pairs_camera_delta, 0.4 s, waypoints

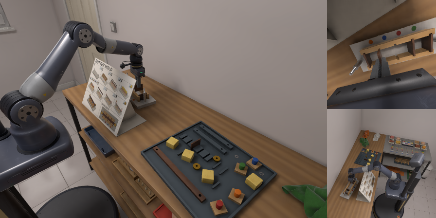R -158 -150 1183, 0 82 57, -52 -49 71, 5. Base. Camera 649, 0 -82 -57

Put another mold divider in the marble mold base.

position x=+0 y=+8 z=+6 grip=-5 | base forward=+0 left=+0 turn_left=+0.0
